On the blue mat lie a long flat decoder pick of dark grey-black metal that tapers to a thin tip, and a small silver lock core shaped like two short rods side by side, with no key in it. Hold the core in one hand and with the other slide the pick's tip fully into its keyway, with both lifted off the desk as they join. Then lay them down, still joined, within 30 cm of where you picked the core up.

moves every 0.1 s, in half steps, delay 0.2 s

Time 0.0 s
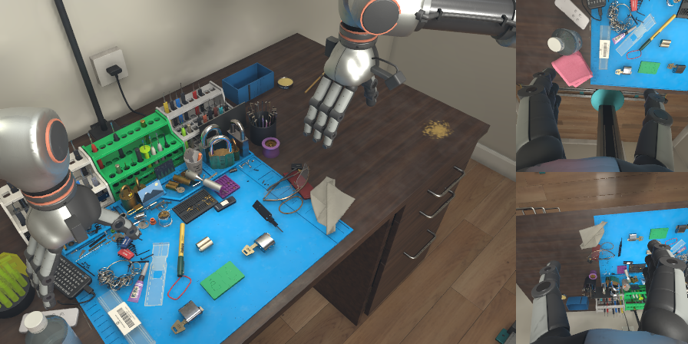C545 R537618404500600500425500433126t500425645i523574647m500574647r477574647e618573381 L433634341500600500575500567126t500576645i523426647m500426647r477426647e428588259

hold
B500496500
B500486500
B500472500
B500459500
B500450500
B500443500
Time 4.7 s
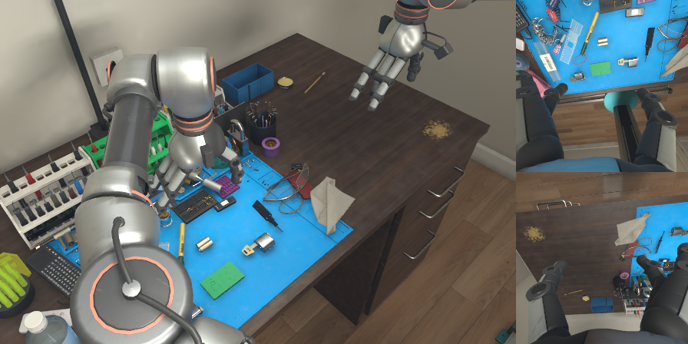C545 R565627436500600500424500435104t500438645i523602629m500559647r477602629e651574419 L472639379498600501591501542103t500562645i523400632m500441647r477400632e470590296

R419554472499504502500t500506500m500487497e426514500 L487528514502554505500t500493499m500512497
R419556472501504503500t500508500m500488493e425516497 L484528516502554505500t500492499m500512492
R419556472t500508500m500487487e424520495 L485530514501554504500t500492499m500513486
R419554472499502502500t500509500m500488487e420522491 L487530512501554504500t500491500m500512487
R419554472499504502500t500509497m500489491 L485530512501554504500t500491497m500510492
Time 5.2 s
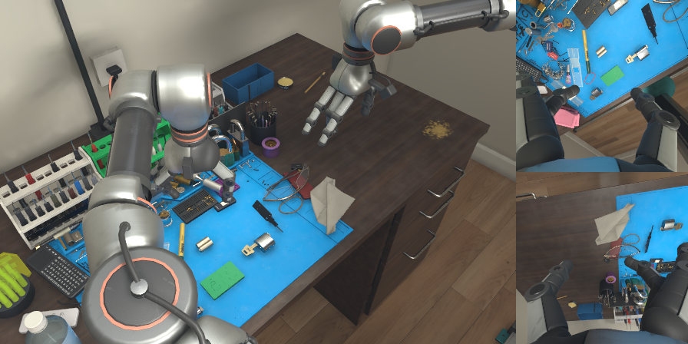C545 R542642429501600500422501437075t500446645i523602629m500540642r477602629e629577419 L468647383495600503599505491075t500553645i523400632m500461642r477400632e470594299

R417554471t500510493m500490496 L485530514502556505500t500490493m500503497
R417554471502504501500t500510490m500498499 L485532514502556505500t500491490m500503499
R419554472t500510487m500496499 L485534514501554504500t500490487
R419554472501502503500t500511489e416534467 L485538512501554504500t500489490
R421558472499504502500t500509493m500497500e420540462 L487542512501550504500t500492498i500498498m500507498r500498498
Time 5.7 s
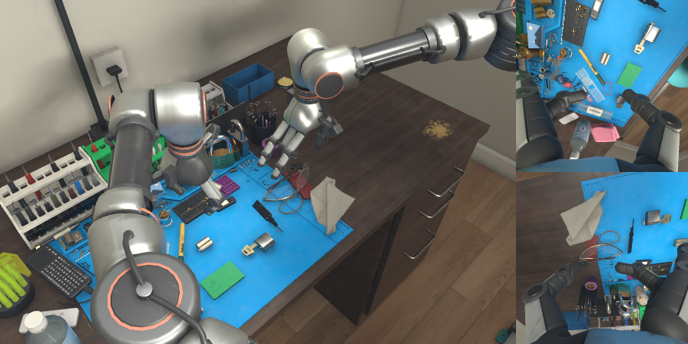C545 R520657421501600500420501440047t500461638i523602629m500526631r477602629e606585415 L464655387493600507581510442049t500539638i523400632m500472631r477400632e471599300

R426564474t500507497e423546459 L488548511501542504500t500489501i500500499m500520491r500500499
R441570480t500506500 L494550506501528503500t500503501i500497497m500499500r500497497
R462574487501502503500t500505499i500499501m500489495r500499501 L497546503502512501500t500502497
R483566494t500503501i500501500m500499500r500501500 L500532500t500499497i500496496m500491504r500496496
R496552501m500502501 Lt500499498i500496496m500495502r500496496
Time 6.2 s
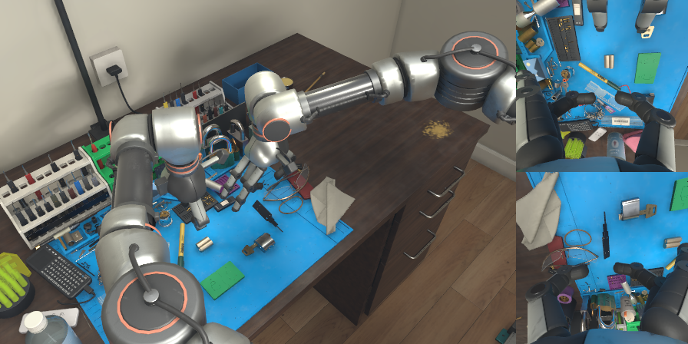C545 R501675414501600499419500442032t500473629i523602629m500523631r477602629e585597404 L461668390494599510554512417030t500529631i523402633m500481628r477402633e471606301

R502530501
R502512501 Li500496496m500498500r500496496
R500502500m500501500 Lr500494494
hold
hold
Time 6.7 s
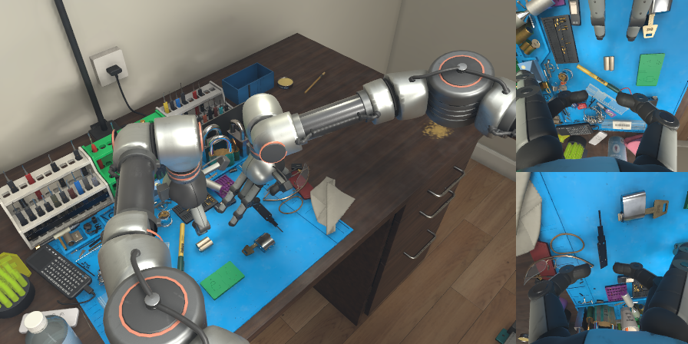C545 R500685414500600500418500442030t500475629i523603629m500523631r477603629e582605403 L461671390493599510554512417038t500529629i523402633m500473631r477402633e471608301

R501508498 Li500496496r500496496
R501522496500498500500
R502534494e495510496
R501538496500498500500e495514496
R501538496500498500500
R503538499 Li500496496r500496496
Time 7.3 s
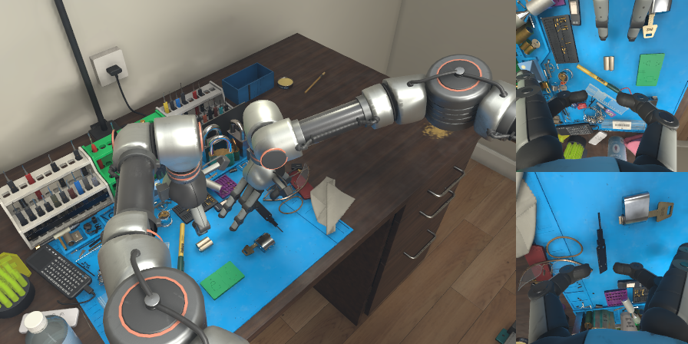C545 R500689413500600500419500441030t500475629i523603629m500523631r477603629e582607403 L461671390493599510554512417039t500529629i523403634m500473631r477401633e471608301

R500532500
R500524500
R500518500
R500514500 Li500496497r500496496
R500510500
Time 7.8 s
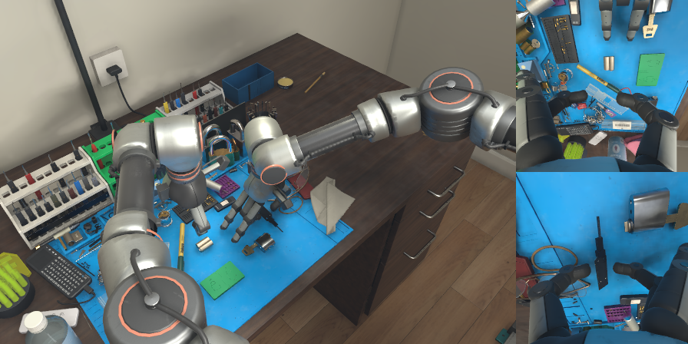C545 R500698412500600500419500441030t500475629i523603629m500523631r477603629e581612402 L461671390493599510554512417039t500529629i523403634m500473631r477402633e471608301

R500506500
R500506500 Li500496496
Lr500496496
Li500496497
Li500498498
Li500496496
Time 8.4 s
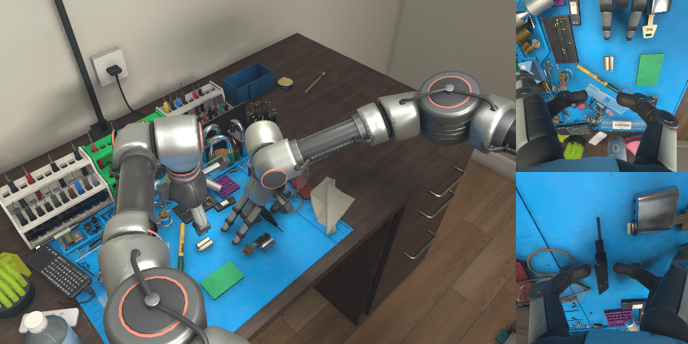C545 R500700412500600500419500441030t500475629i523603629m500523630r477603629e580614401 L461671390493599510554512417039t500529629i523401632m500473631r477402633e471608301

Rt500505500m500495500 Li500498498r500496496
R500502500
hold
Rm500495500
Rt500503500 Lr500496496
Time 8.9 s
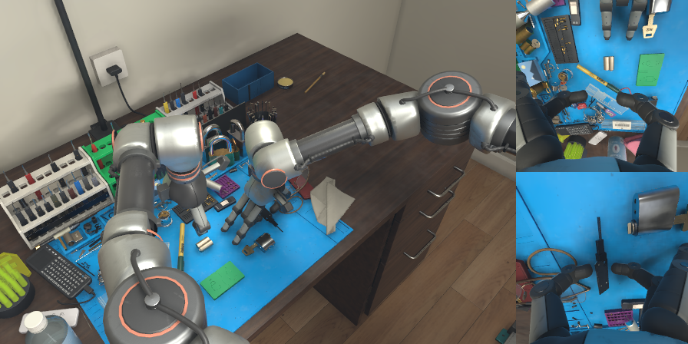C545 R500700412500600500419500441023t500478629i523603629m500519630r477603629e581614401 L461671390493599510554512417039t500529629i523397629m500473631r477403634e471608301

Rm500495500
Rt500503500m500495500
Rt500504500m500495500
Rt500504500m500495500 Lr500496497
Rt500504500m500495500
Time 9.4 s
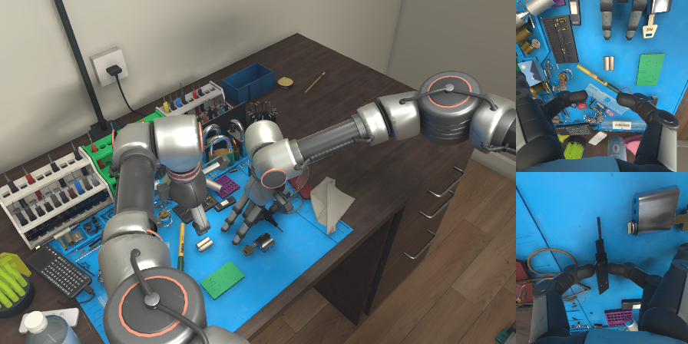C545 R500700412500600500419500441014t500481629i523603629m500513630r477603629e581614401 L461671390493599510554512417039t500529629i523397629m500473631r477403634e471608301

Rt500504500m500495500
Rt500504500m500501500 Lr500496496
Rt500501499i500499501m500498498r500499501
Rt500502498i500497503m500495497r500497503 Lr500496497
Rt500503497i500493506m500491495r500493506 Lr500497498
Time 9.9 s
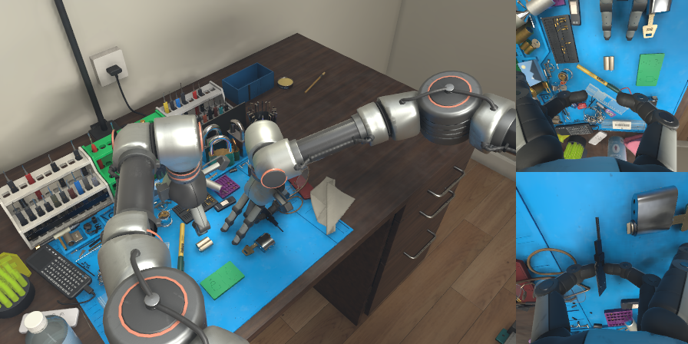C545 R500700412500600500419500441008t500485629i523603629m500510631r477603629e581614401 L461671390493599510554512417039t500529629i523397629m500473631r477400632e471608301

Ri500493506r500493506 Lr500496497
Rt500504499i500493506r500493506
Ri500493505m500493497r500493505
Ri500492506r500492506
Rm500492496
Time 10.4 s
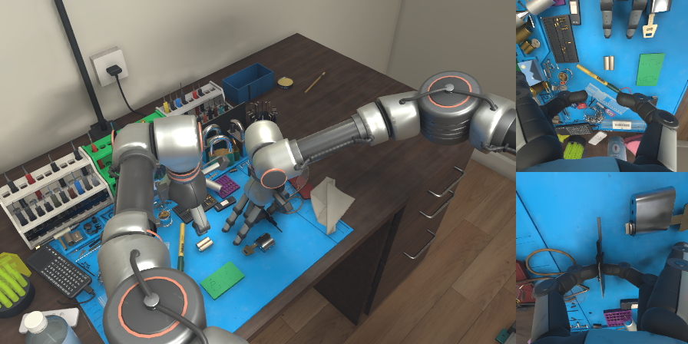C545 R500700412500600499420499441004t500486627i523598633m500508630r477599633e581614401 L461671390493599510554512417039t500529629i523397629m500473631r477398629e471608301

hold
R501502503t500506497i500493505m500488492r500494505
R503496503t500507497m500486491
R503488503t500508497
R501480503i500493504m500486491r500494504
R506464506496500505500i500493504
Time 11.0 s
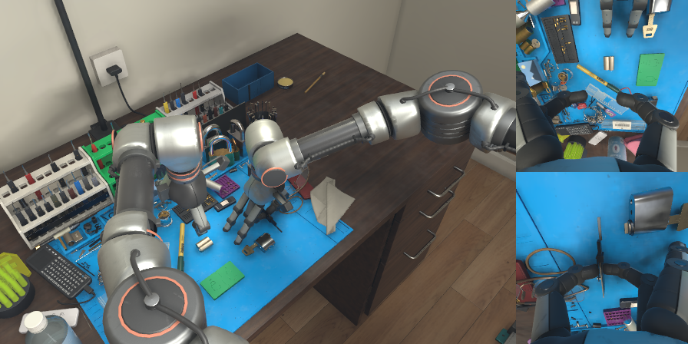C545 R500699412499600499420499441002t500487627i523594636m500507630r477595636e581613402 L461671390493599510554512417039t500529629i523397629m500473631r477397629e471608301

R516444514488498515500i500494504e549462542 L500500500
R517436519478498528500i500493504e574464555
R511436517467498539500
R504440512461496544500t500506498i500498501m500485490
R497444509460496548500i500499500
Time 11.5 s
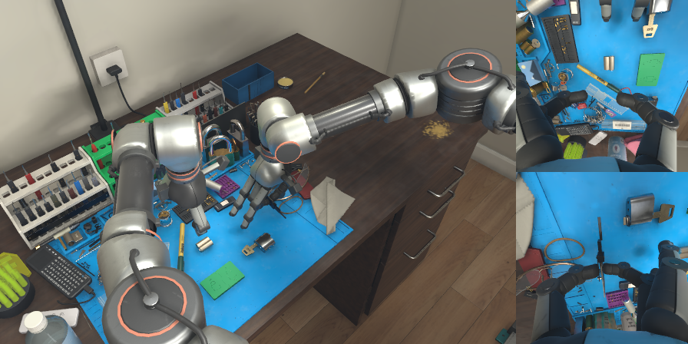C545 R502688415488599491421485441002t500488627i523584642m500507631r477585643e591606410 L461671390493599510554512417039t500529629i523397629m500473631r477397629e471608301

R493452508460496548500
R491454507460496548500i500498501
R489456507460496548500i500497501m500485489e549556511 L504510501
R490460505460498548500e532560505 L507528505500502500500
R490462505463498546500e524562498 L511548506
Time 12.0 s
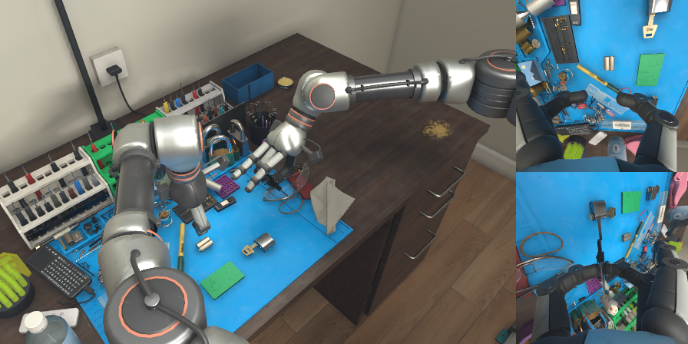C545 R501673416451576458441435453002t500487628i523581644m500507631r477585643e611615420 L461671390493599510554512417039t500529629i523397629m500473631r477397629e471608301

R490466505466498543500 L513566505
R492472504471498534500 L513576505
R493480502478498526500 L511576504500502500500
R496488499488498517500 L508564503
R498496499 L504546501
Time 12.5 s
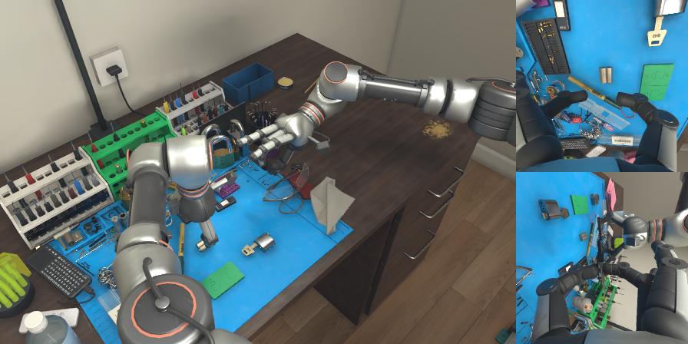C545 R498662417429535438473406477002t500487628i523578645m500507631r477585643e617630419 L464685391494599510553512416039t500529629i523397629m500473630r477397629e473616303

L502532501
R500500500498500499500 L501526498
L498518499
L500514500
L500510500
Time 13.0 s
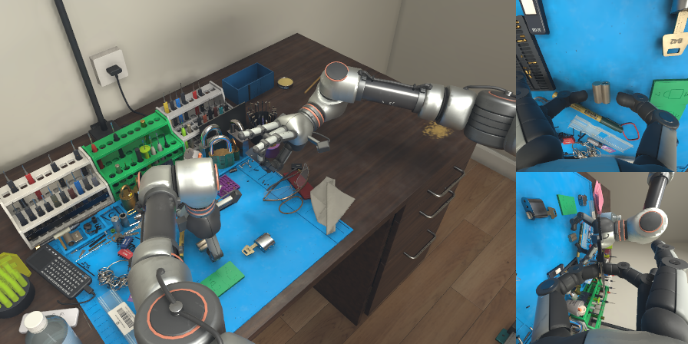C545 R497660417428526436481403483002t500487628i523578645m500507631r477585643e616634418 L465697391494599510552512416039t500529629i523397629m500473630r477397629e475623305

L500506500
hold
hold
L499506502
hold
L500504500t500496501m500505500
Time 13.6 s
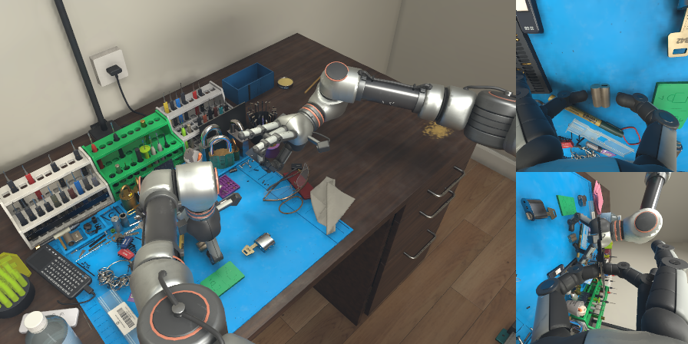C545 R497660417428526436481403483002t500487628i523578645m500507631r477585643e616634418 L465699391494599510552512416038t500529628i523397629m500473630r477397629e475624305

Rt500506499m500485488 L500502500
L499502502t500496501m500505500
R500500500 Lt500496500m500505500
Lm500505500
Lt500497500m500505500
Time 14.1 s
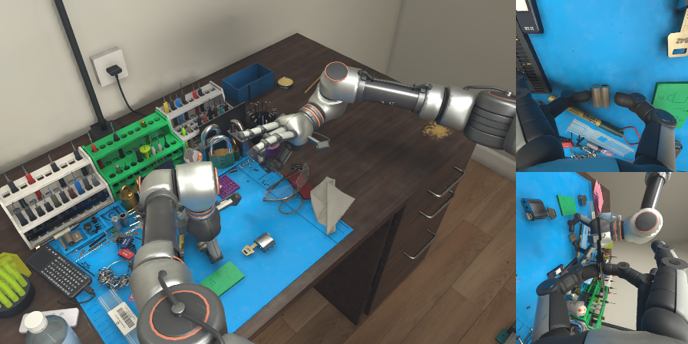C545 R497660417428526436481403483002t500487629i523578645m500506630r477585643e616634418 L465699391494599510552512416031t500526629i523397629m500478630r477397629e475624305

Lt500497500m500505500
Lt500497500m500505500
Lt500501500m500501500
Lt500499499i500503502m500503498r500503502
Lt500497499i500506505m500505497r500506505
Li500506505r500506505
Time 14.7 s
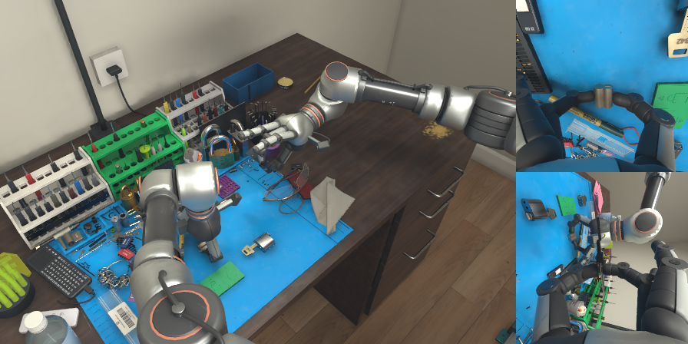C545 R497660417428526436481403483002t500487629i523578645m500506630r477585643e616634418 L465699391494599510552512416023t500523629i523397629m500483631r477397629e475624305

Rt500507496 Lt500496499i500506505m500506498r500506505
L500498500t500493498i500506505m500510496r500506505
L500494500t500491497i500507505m500513494r500507505
L500486500t500491496i500507504m500513493r500507504
L500476500t500490496i500507504m500515492r500507504
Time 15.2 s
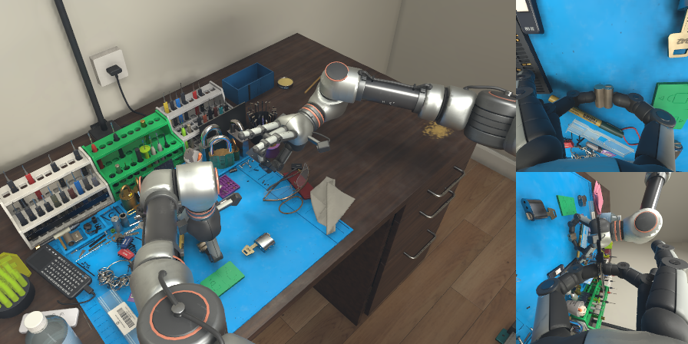C545 R497660417428526436481403483002t500487629i523578645m500506630r477585643e616634418 L465699391494599510552512416021t500523628i523405635m500484630r477405635e475623305

L499464497499494491500i500507504r500507504
L498454495499486478500i500507504r500507504
L500450494497480465500i500507504r500507504
L507450492496476456500t500492496i500507503r500507503
L515454493497474454500
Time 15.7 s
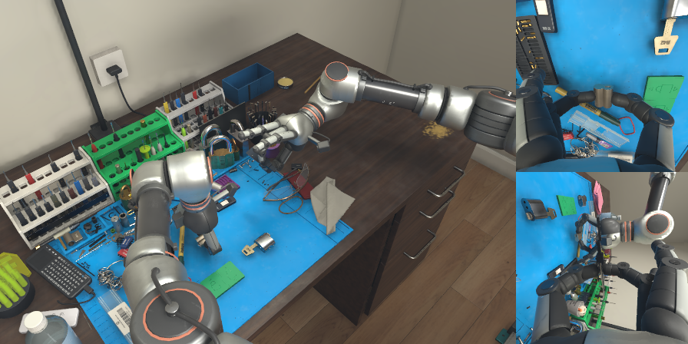C545 R497660417428526436481403483002t500487629i523578645m500506630r477585643e616634418 L465691391501600510557508418019t500521628i523415642m500484631r477415642e474621304

L521460495495474454500
L523466495496474452500
L527470495496474452500
L527472495495474454500
L529472495497474454500
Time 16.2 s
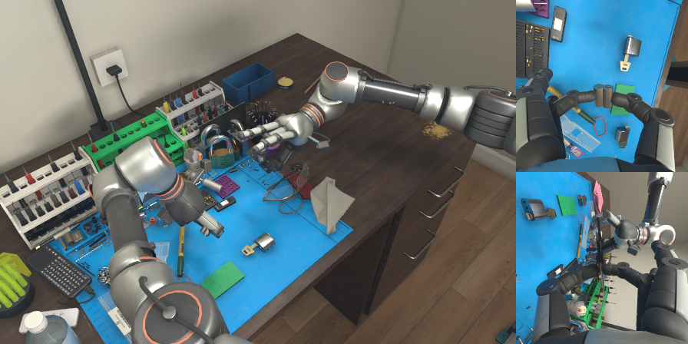C545 R497660417428526436481403483002t500487629i523578645m500506630r477585643e616634418 L470679389540591511572476435019t500521628i523422645m500484631r477422645e475623305

L532472494497474453500
L530474493496474452500
L529474495496474452500
L532474494496472452500
R495498496 L532472494497472453500
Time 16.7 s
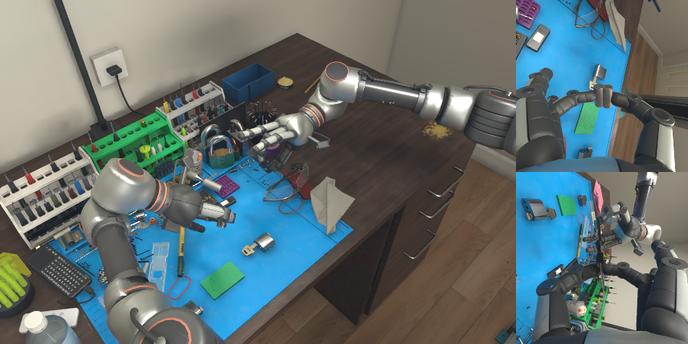C545 R497660417428526436481403483002t500487629i523578645m500506630r477585643e616634418 L479671388572566522568442454019t500521628i523423645m500484631r477423645e474631300

R485492488 L532472494497474453500
R476486479503500499500m500486490 L532474494497474453500
R469482474 L534474493496474452500
R465480473503500499500e476480496 L534474493496474452500
R466480471501500496500 L534474495497472453500
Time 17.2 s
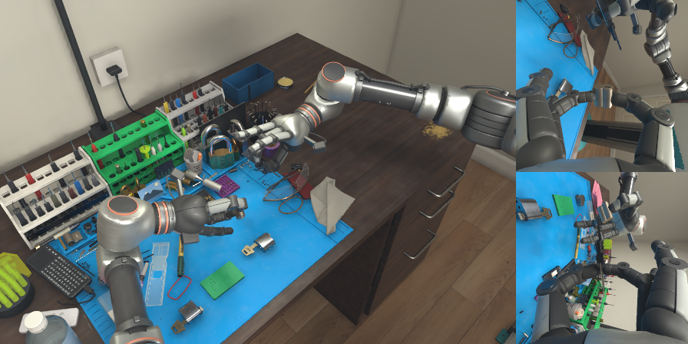C545 R494658414428526436480404482002t500487629i523578645m500506630r477585643e614633418 L488662387585532541545415472019t500521628i523423645m500484631r477423645e471646286

R466478471 L532474494497474454500
R466480471503500499500 L530476493497476459500e519556445
R468480470 L525482496499480466500t500492497m500516490e518544455
R477484469501502498500 L520486496498486474500e519536469
R489492471 L513492498499492485500e514524484
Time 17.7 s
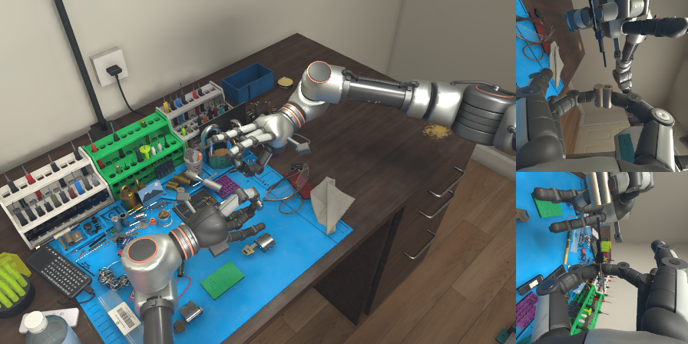C545 R484653407429529436478404481002t500487629i523578645m500506630r477585643e607628416 L497654386579498561511402483019t500521628i523423645m500484631r477423645e474663271

R500496477 L506498500500496494500e506510494
R503500486
R502500494
hold
R500500500
